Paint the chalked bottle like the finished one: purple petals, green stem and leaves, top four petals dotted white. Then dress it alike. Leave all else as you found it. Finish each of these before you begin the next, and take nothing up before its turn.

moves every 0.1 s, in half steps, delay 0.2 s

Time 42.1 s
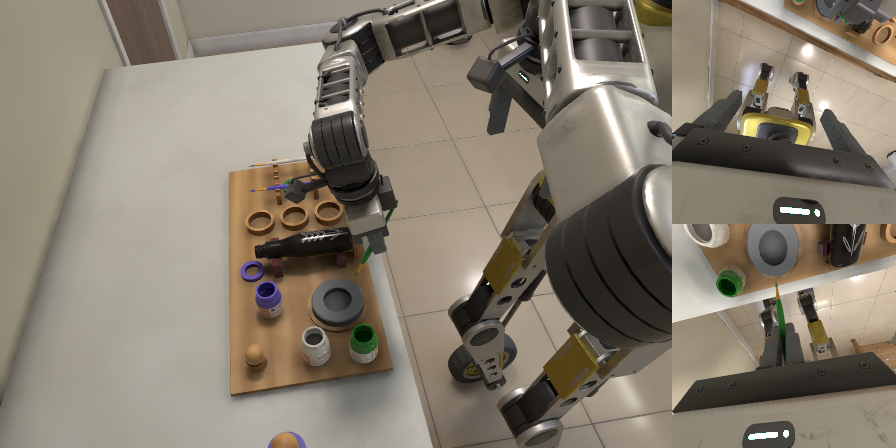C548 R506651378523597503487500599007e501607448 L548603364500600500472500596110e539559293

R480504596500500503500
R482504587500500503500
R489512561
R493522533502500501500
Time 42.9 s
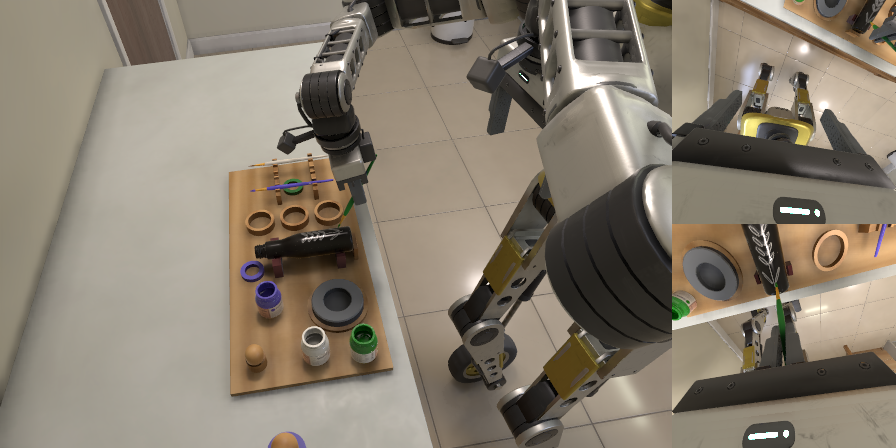C548 R501655403520598503487499599007e509604471 L548603363500600500472500596110e539559293

hold
hold
hold
R500506500
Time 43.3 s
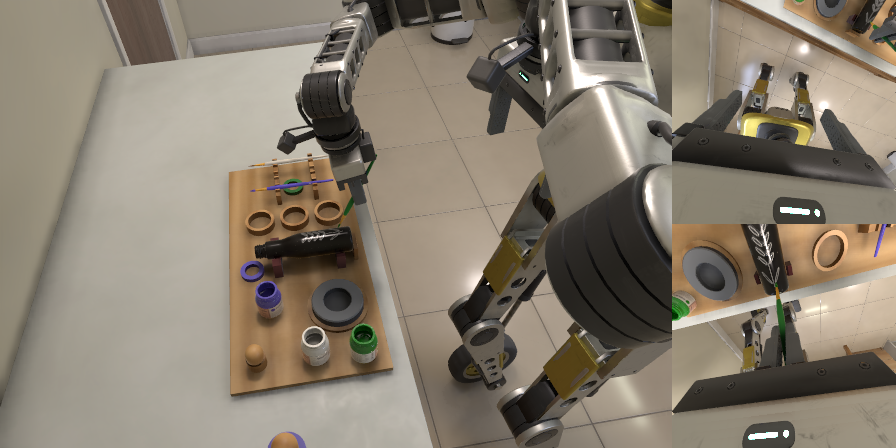C548 R501655403520598503487499599007e509604471 L548602364500600500472500596110e539559293

R497512500500500497500
R493510502
R488504505
R484504507
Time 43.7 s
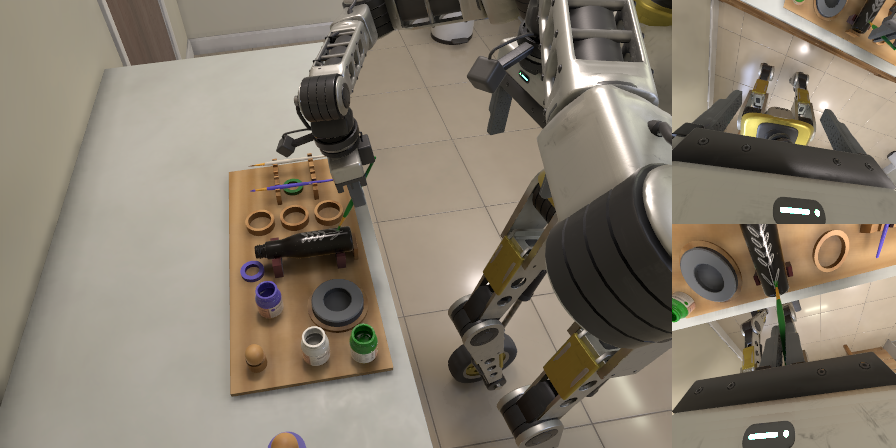C548 R500656404522598503487499599007e509605471 L548602364500600500472500596110e539559293

R484506507500500500500
R485506506
R488506505
R491500505
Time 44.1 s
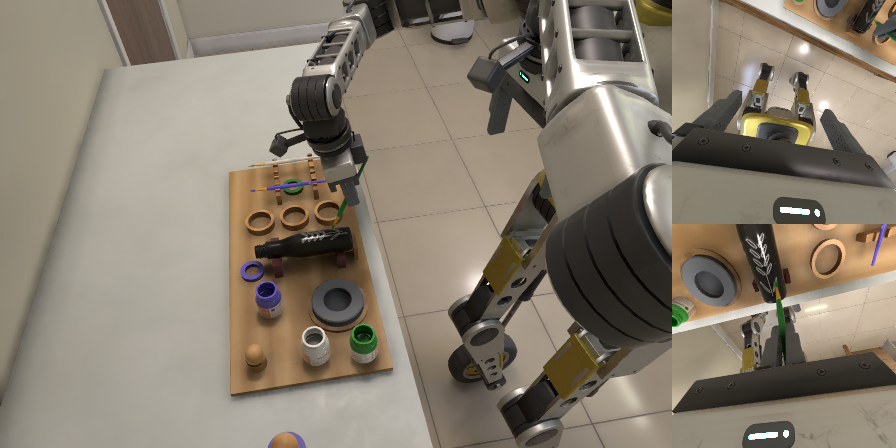C548 R497657405522598503487499599007e509605471 L548603364500600500472500596110e539559293

R496494505
R508488496
R519486487
R524492481
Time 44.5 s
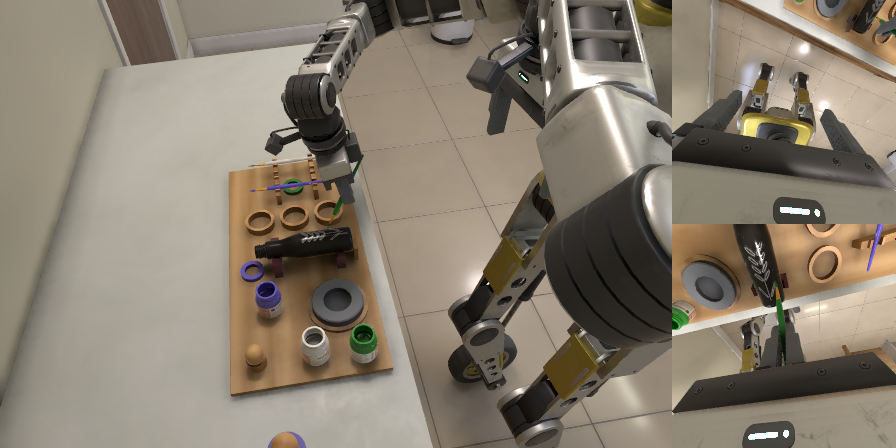C548 R497656405521598503487500599007e509604471 L548603364500600500472500596110e539559293

R522502479
R513508487
R502508494
R494506495
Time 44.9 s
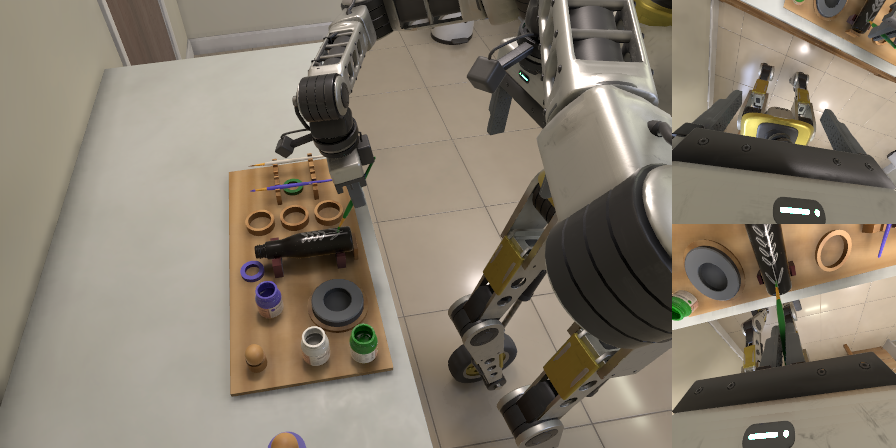C548 R501656402521598503487499599007e509605469 L548602363500600500472500596110e539559293

R491504492
R486504491
R486506491
R486506491
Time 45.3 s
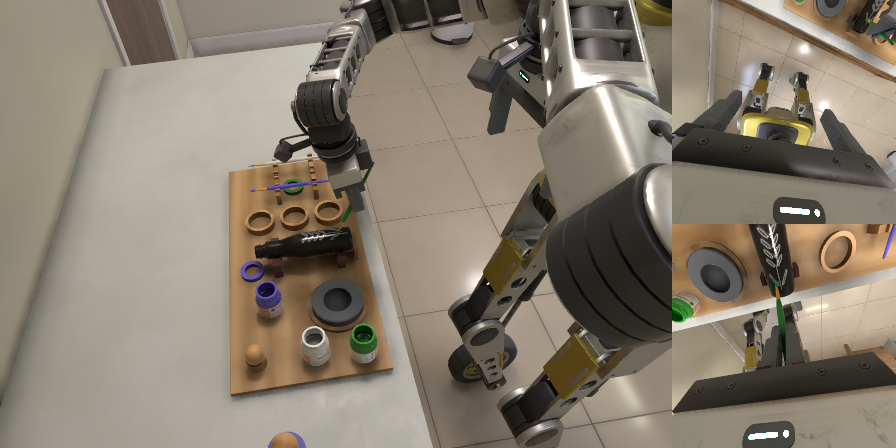C548 R499657400522598503487500599007e508606467 L548602363500600500472500596110e539559293

R488506493
R492500494
R498494496
R509488505
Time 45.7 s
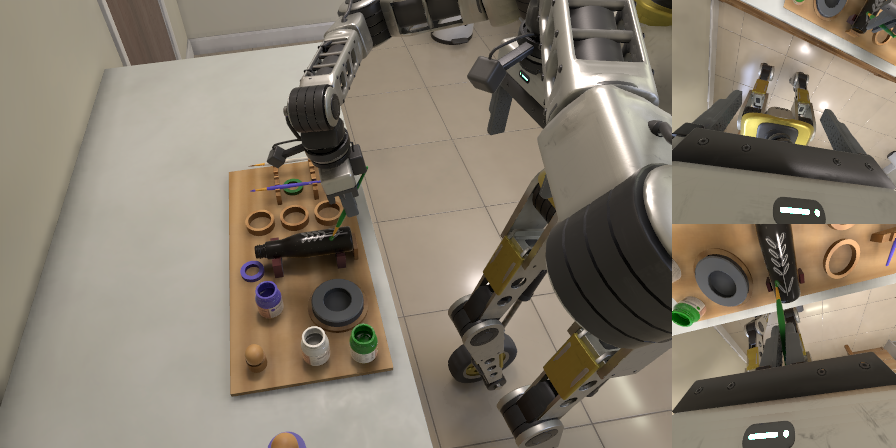C548 R497657398522598503487500599007e507606465 L548603363500600500472500596110e539559293

R521488515
R526494522
R523500522
R513506513
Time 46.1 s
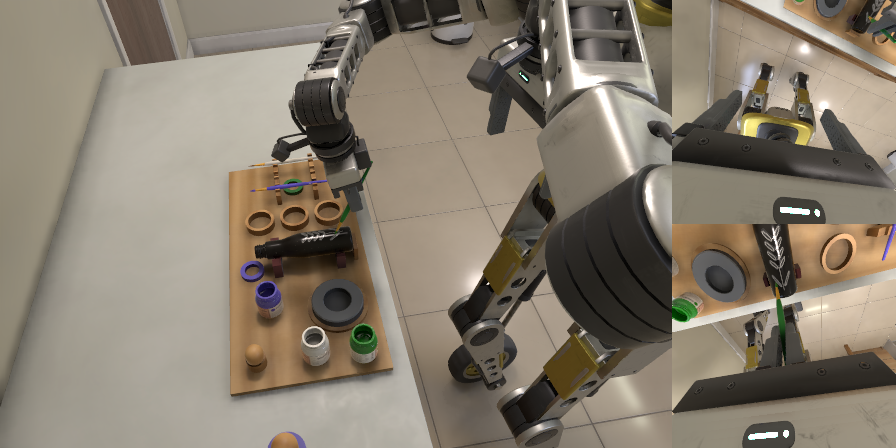C548 R501655401521598503487500599007e508605469 L548602364500600500472500596110e539559293

R502508504
R493506499
R487502497
R484502497
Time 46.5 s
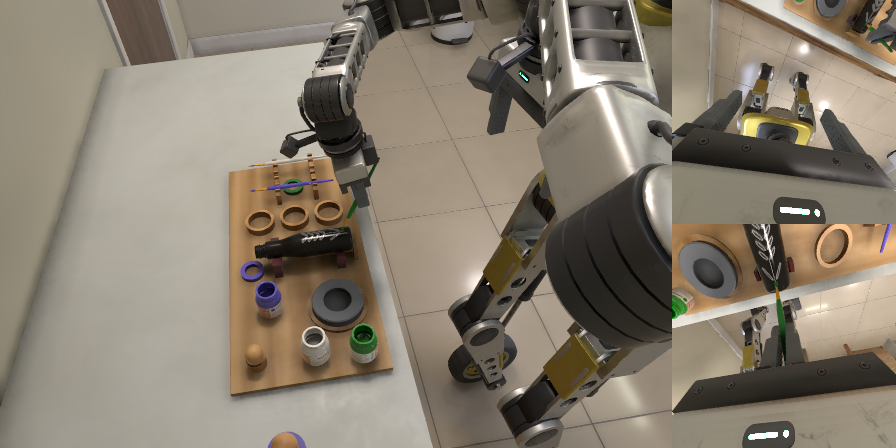C548 R502656403522598503487499599007e509606470 L548602364500600500472500596110e539559293

R484502497
R481502497
R481502497
R484502497e494492495
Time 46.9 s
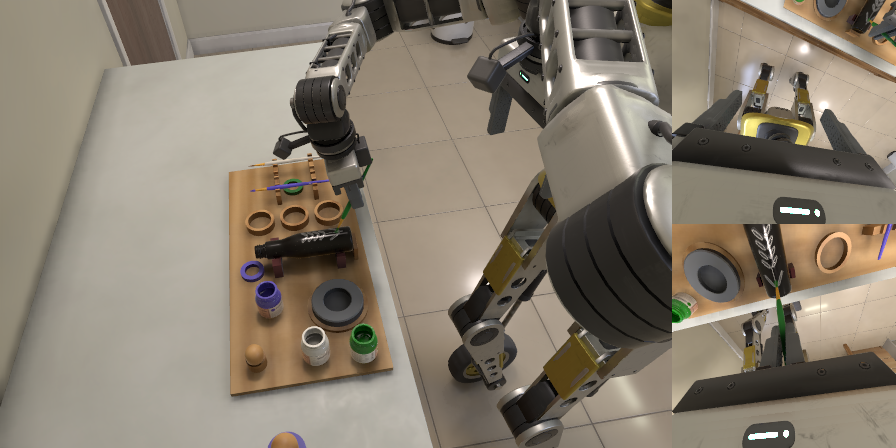C548 R498656402522598503487499599007e508605469 L548602364500600500472500596110e539559293

R484502497
R484502497
R484502497
R488498498
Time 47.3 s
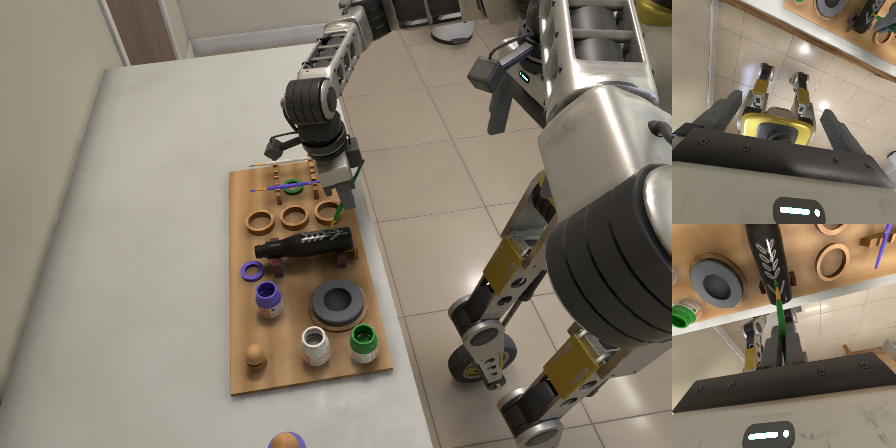C548 R495656402522598504487499599007e507604468 L548602364500600500472500596110e539559293

R494492498
R498486499
R500486500
hold
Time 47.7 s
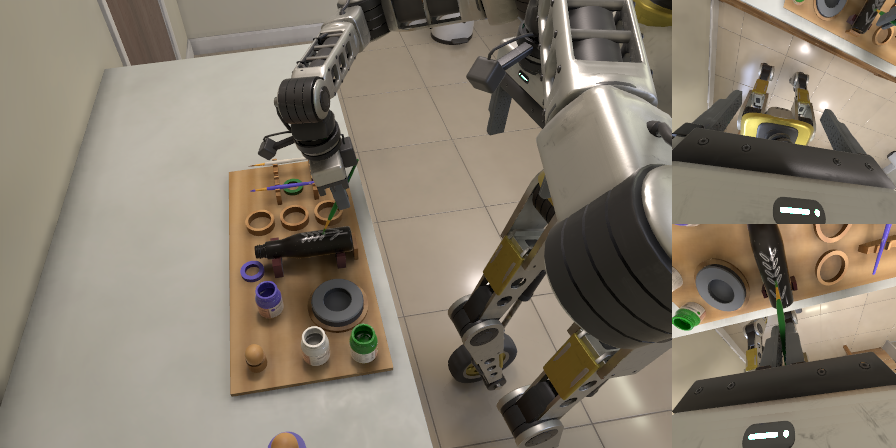C548 R494654401521598503487500599007e507604467 L548602364500600500472500596110e539559293

R500498500
hold
hold
R495488506499500504500
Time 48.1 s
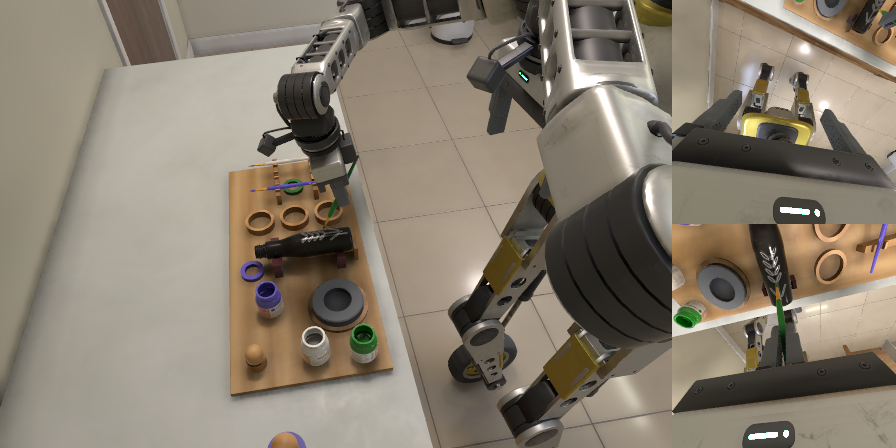C548 R494654402522598503487500599007e507603467 L548602364500600500472500596110e539559293

R489480517498500512500
R480494533496500523500
R472516547496500530500
R465524554495500535500
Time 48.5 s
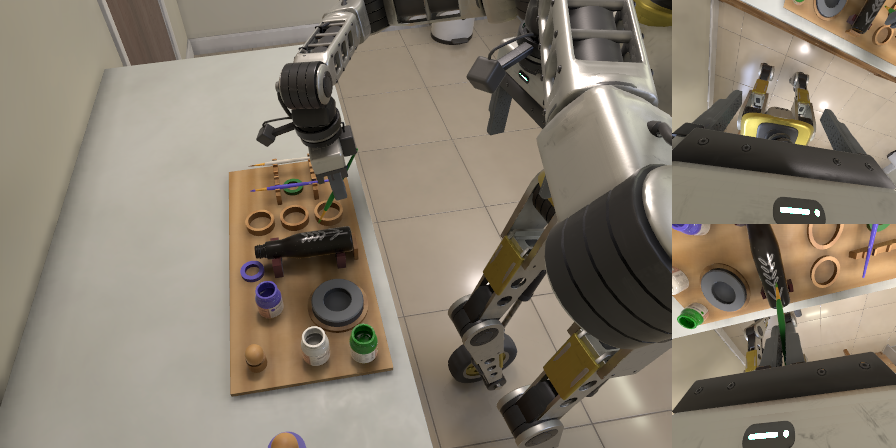C548 R491651405512599502487500599007e509601472 L548602363500600500472500596110e539559293

R464524553495500537500
R465524554495502537500
R465524554495502537500
R465524554495500537500
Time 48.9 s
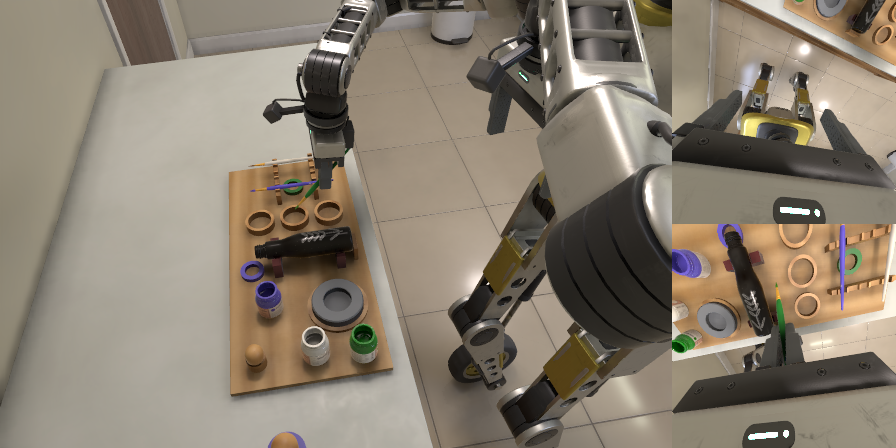C548 R484657417485599498487500599007e518599485 L548602363500600500472500596110e539559293

R465522554495500537500
R465520554495500537500
R467520556495500537500
R467520556495500537500
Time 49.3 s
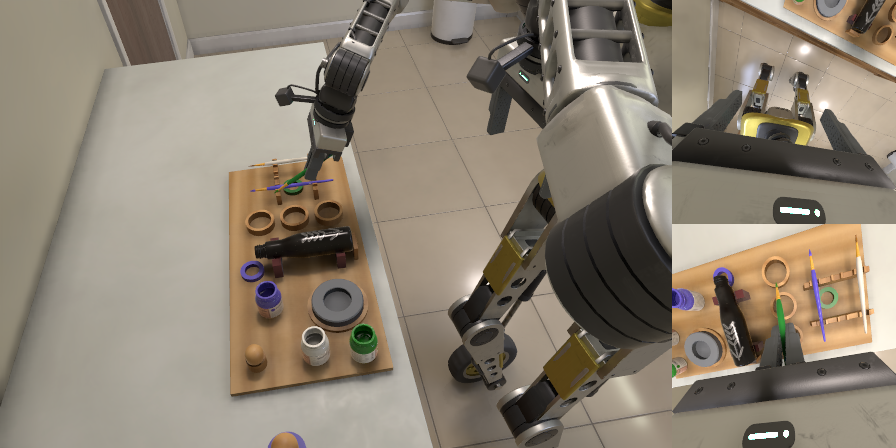C548 R476662429458590494487500599007e530596496 L548602364500600500472500596110e539559293

R465520554495500537500
R465518554496500539500
R467518556496500539500
R468526554496500536500
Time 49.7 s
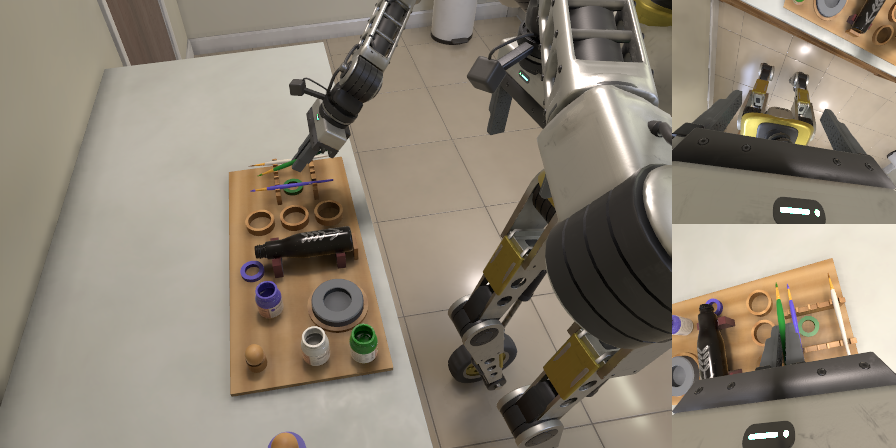C548 R468666441434575491487501599007e538593501 L548602364500600500472500596110e539559293

R472536549496500533500
R483556530496500523500
R494568511
R497556500500500503500
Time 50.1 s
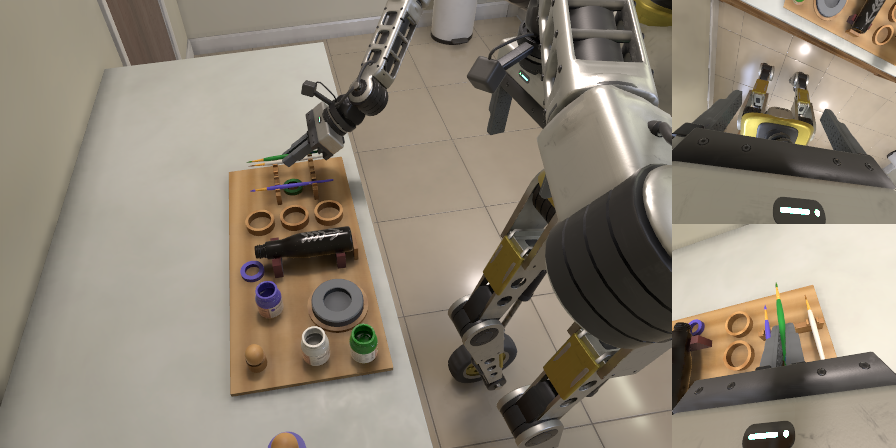C548 R463675451419557489487501599007e540596501 L548602364500600500472500596110e539559293

R498536499
R500518500
R500504500500500500517
hold
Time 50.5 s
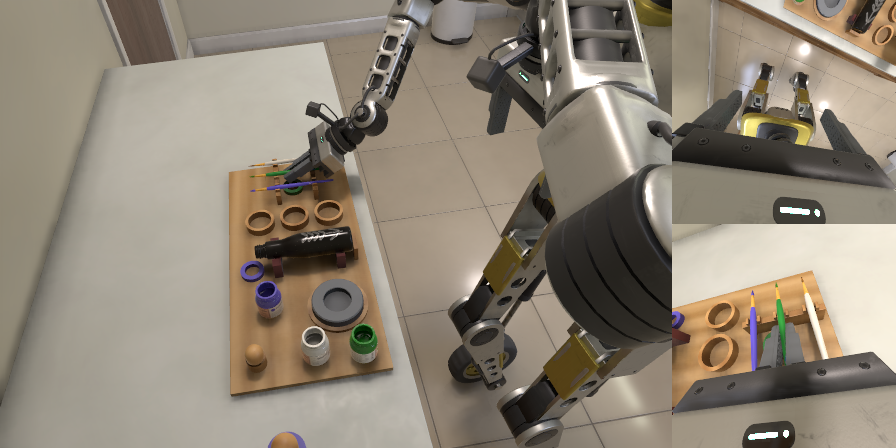C548 R463684451418556489487500599007e539603499 L548602364500600500472500596110e539559293

hold
hold
hold
hold
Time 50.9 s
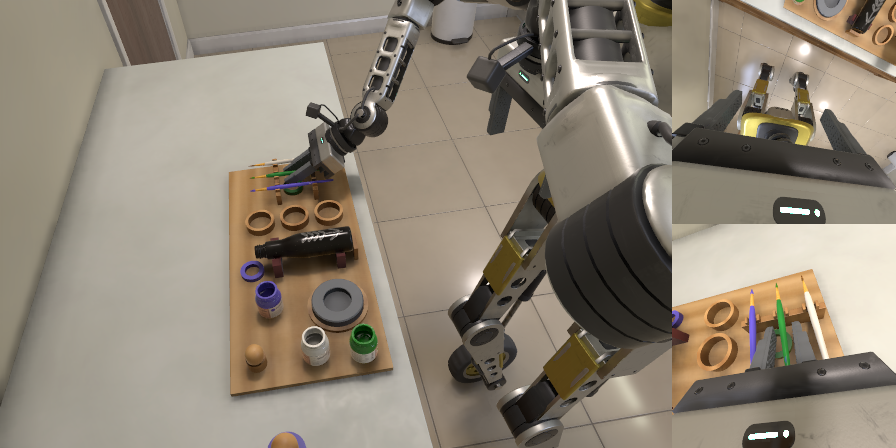C548 R463684451418556489487500599024e539603499 L548602364500600500472500596110e539559293

R500482500
R501466506
R495460527
R492466548501500498500
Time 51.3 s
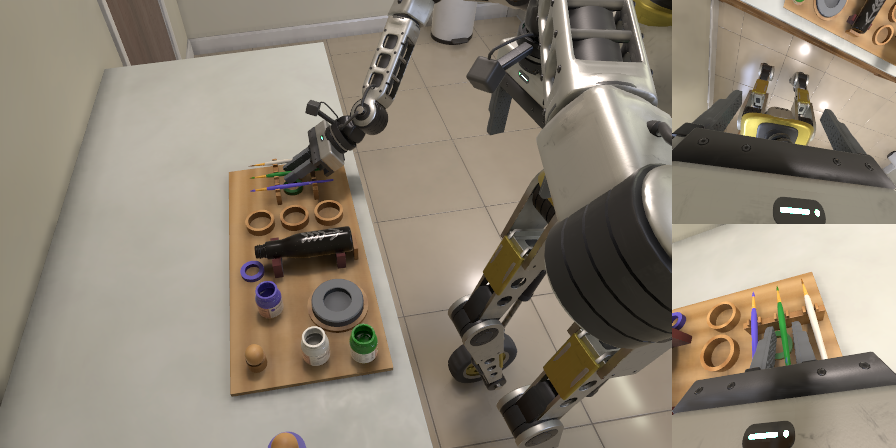C548 R463680452418556489487500599024e539600500 L548602364500600500472500596110e539559293

R492496548
R495526535
R497540516498498499500
R499536504
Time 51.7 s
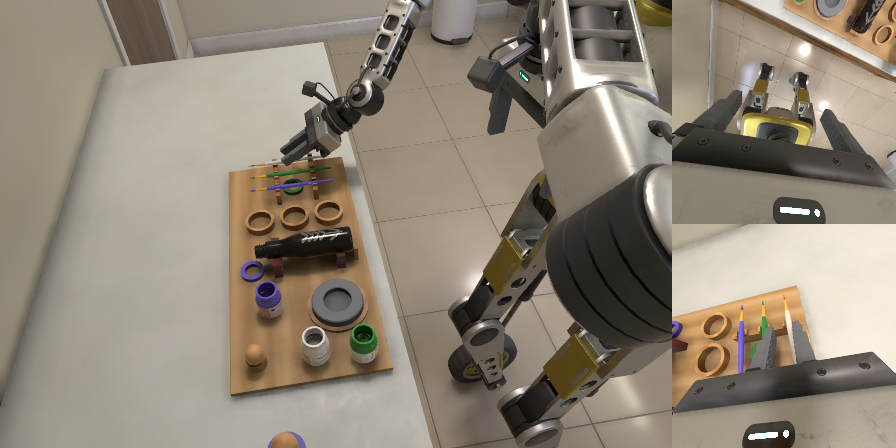C548 R461680461419557489487500599024e541596502 L548603364500600500472500596110e539559293

R501522498
hold
R500500500
R500500500500500500476
